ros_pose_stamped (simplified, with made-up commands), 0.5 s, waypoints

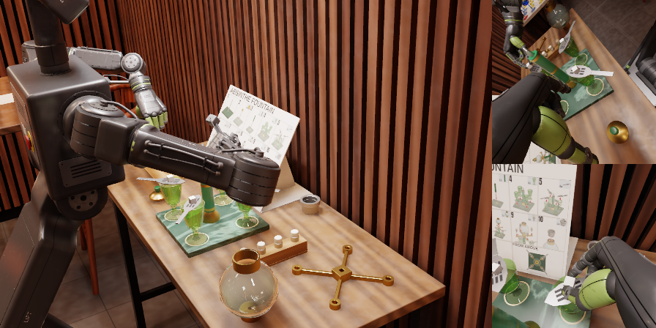R 442 -40 170, 3 58 -81, 100 -5 0, 4, tips 15 33 125, 16 60 126, 6 44 68, -10 41 61, -22 40 55. L 298 277 214, 0 0 -100, 0 100 0, 72, tips 15 12 123, 15 -106 124, 6 -43 74, -10 -40 66, -22 -39 59. Base. Camera -186 -1270 858, 42 80 -43, 87 -49 -7
right_pose: {position: {x: 0.4422, y: -0.0398, z: 0.1696}, orientation: {x: -0.691, y: -0.654, z: -0.222, w: 0.213}}
right_gripper: {position: 0.0037}
right_thumb: {thumb_x: 0.0153, thumb_y: 0.0333, thumb_z: 0.1246}
right_index: {index_x: 0.0157, index_y: 0.0604, index_z: 0.1260}
right_middle: {middle_x: 0.0063, middle_y: 0.0436, middle_z: 0.0684}
right_ring: {ring_x: -0.0102, ring_y: 0.0412, ring_z: 0.0610}
right_little: {little_x: -0.0218, little_y: 0.0396, little_z: 0.0554}
left_pose: {position: {x: 0.2982, y: 0.2774, z: 0.2144}, orientation: {x: 0.000, y: -1.000, z: 0.001, w: 0.000}}
left_gripper: {position: 0.0715}
left_thumb: {thumb_x: 0.0152, thumb_y: 0.0119, thumb_z: 0.1229}
left_index: {index_x: 0.0149, index_y: -0.1058, index_z: 0.1236}
left_middle: {middle_x: 0.0062, middle_y: -0.0433, middle_z: 0.0741}
left_ring: {ring_x: -0.0098, ring_y: -0.0404, ring_z: 0.0662}
left_little: {little_x: -0.0216, little_y: -0.0394, little_z: 0.0590}
base: {forward: 0.0000, left: 0.0000, turn_left: 0.000}

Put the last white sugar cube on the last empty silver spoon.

right_pose: {position: {x: 0.4409, y: -0.0431, z: 0.1550}, orientation: {x: -0.692, y: -0.665, z: -0.225, w: 0.167}}
right_gripper: {position: 0.0000}
right_thumb: {thumb_x: 0.0160, thumb_y: 0.0388, thumb_z: 0.1233}
right_index: {index_x: 0.0167, index_y: 0.0550, index_z: 0.1237}
right_middle: {middle_x: 0.0062, middle_y: 0.0436, middle_z: 0.0689}
right_ring: {ring_x: -0.0103, ring_y: 0.0415, ring_z: 0.0615}
right_little: {little_x: -0.0213, little_y: 0.0389, little_z: 0.0561}
left_pose: {position: {x: 0.2981, y: 0.2772, z: 0.2145}, orientation: {x: 0.000, y: -1.000, z: 0.001, w: 0.001}}
left_thumb: {thumb_x: 0.0154, thumb_y: 0.0117, thumb_z: 0.1236}
left_index: {index_x: 0.0149, index_y: -0.1060, index_z: 0.1237}
left_middle: {middle_x: 0.0062, middle_y: -0.0437, middle_z: 0.0734}
left_ring: {ring_x: -0.0098, ring_y: -0.0404, ring_z: 0.0658}
left_little: {little_x: -0.0214, little_y: -0.0394, little_z: 0.0591}
base: {forward: -0.0002, left: -0.0001, turn_left: 0.000}
